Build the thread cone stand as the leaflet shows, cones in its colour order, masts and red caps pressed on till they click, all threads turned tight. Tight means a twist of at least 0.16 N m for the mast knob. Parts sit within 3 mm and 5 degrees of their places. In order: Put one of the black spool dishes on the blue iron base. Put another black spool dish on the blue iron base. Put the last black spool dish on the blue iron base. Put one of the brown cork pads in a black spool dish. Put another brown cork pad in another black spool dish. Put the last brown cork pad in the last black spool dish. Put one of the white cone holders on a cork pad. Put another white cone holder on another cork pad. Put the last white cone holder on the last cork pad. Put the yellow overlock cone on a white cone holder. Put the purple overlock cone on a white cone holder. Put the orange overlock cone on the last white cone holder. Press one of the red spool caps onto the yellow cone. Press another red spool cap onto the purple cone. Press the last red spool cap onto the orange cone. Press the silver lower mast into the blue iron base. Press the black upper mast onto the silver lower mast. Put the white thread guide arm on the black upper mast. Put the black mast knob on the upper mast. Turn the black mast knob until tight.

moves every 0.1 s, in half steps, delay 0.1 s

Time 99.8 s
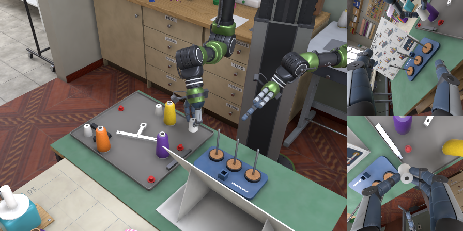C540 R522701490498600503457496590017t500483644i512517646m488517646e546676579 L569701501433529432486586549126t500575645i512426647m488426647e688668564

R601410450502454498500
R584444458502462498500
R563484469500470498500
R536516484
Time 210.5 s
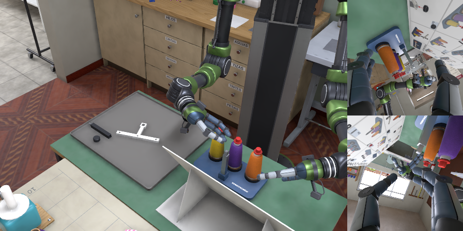C540 R537693456575536444540542581032t500475645i512524647m488524647e543697576 L576711432429562533431447450126t500575645i512426647m488426647e645687507

R439512515506506513500 L500498502
R409528512510512521500
R384548509517516528500
R370560507522518532500
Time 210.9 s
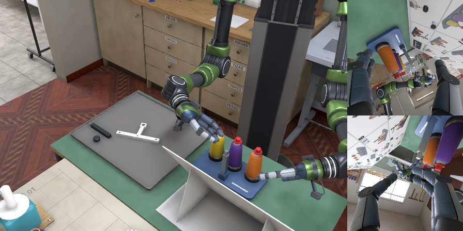C540 R524697458568546442540543581032t500475645i512524647m488524647e541697575 L576711432429562533431447450126t500575645i512426647m488426647e645687507

R362566509524518534500
R359566516526520533500
R358562526528520533500
R359558534530520533500
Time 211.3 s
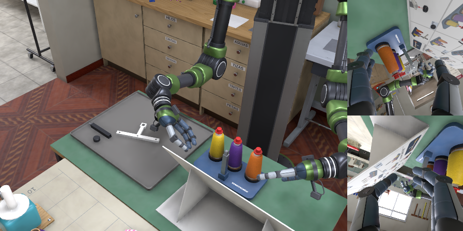C540 R504707460554562443541539582032t500475645i512524647m488524647e535695571 L576711432429562533431447450126t500575645i512426647m488426647e645687507

R360554544530518531500
R361552550529518529500
R364550560531518527500
R366544565533518524500
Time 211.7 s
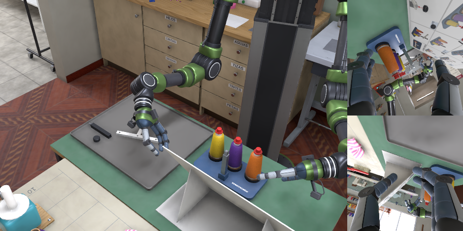C540 R477718468535580452545531584032t500475645i512524647m488524647e529693568 L576711432429562533431447450126t500575645i512426647m488426647e645687507

R370540575535518524500
R370536581535518522500
R375532588534516520500
R378528594534516518500
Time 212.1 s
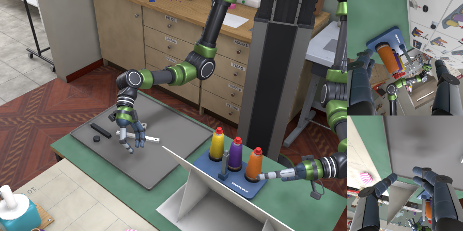C540 R458724479522591464549522584032t500475645i512524647m488524647e522691566 L576711432429562533431447450126t500575645i512426647m488426647e645687507

R383524602534516518500
R387522607536516516500
R392516613536516514500
R398514616538516512500
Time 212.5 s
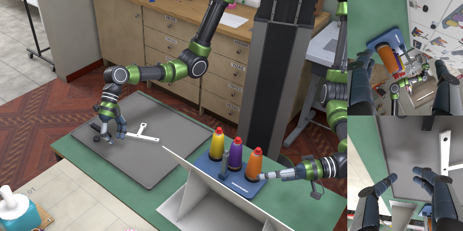C540 R436729499510598483556509582032t500475645i512524647m488524647e514689566 L576711432429562533431447450126t500575645i512426647m488426647e645687507

R408512615536516512500
R419514606531514511500
R443514581523510507500
R466514552515506504500
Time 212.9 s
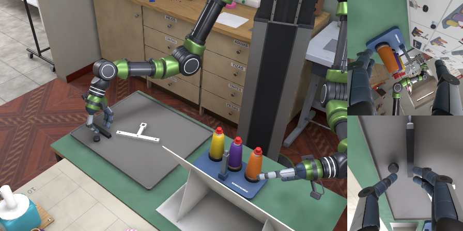C540 R423731515504600499562498579032t500475645i512524647m488524647e508686567 L576711432429562533431447450126t500575645i512426647m488426647e645687507

R485510526
hold
hold
hold
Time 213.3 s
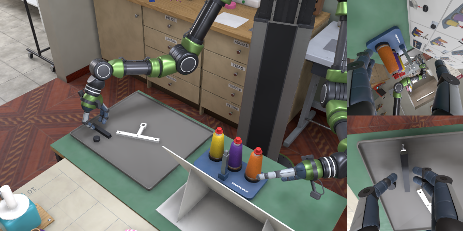C540 R420733520503600503563495577032t500475645i512524647m488524647e507686568 L576711432429562533431447450126t500575645i512426647m488426647e645687507

hold
R502504502
R502510502
R504522504502502500500
R504528504
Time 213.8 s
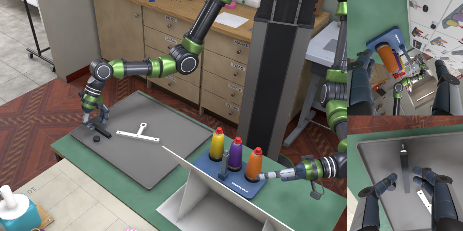C540 R420735520503600504564495577032t500475645i512524647m488524647e508686568 L576711432429562533431447450126t500575645i512426647m488426647e645687507

R504528504
R502522502
hold
hold
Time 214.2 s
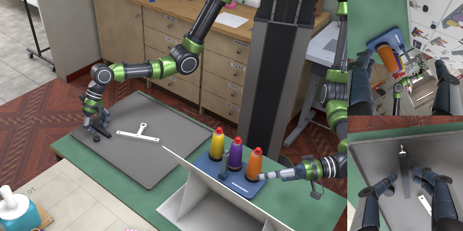C540 R420739520503600504564495577032t500475645i512524647m488524647e508686568 L576711432429562533431447450126t500575645i512426647m488426647e645687507

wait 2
Rt500505500i500495500m500494500
hold
Rt500505500i500495500
Rt500505500i500495500m500494500
